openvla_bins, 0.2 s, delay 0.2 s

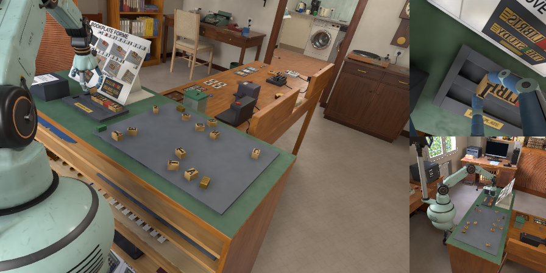R -495 -216 1173, -7 78 62, 81 40 -42, 93, tips 0 -111 126, 23 13 147, -23 12 147. Base. Camera 1412, 14 -85 -51

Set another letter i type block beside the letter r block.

128 130 129 129 128 129 140 128 128 128 128 128 128 128 128 128 128 128 128
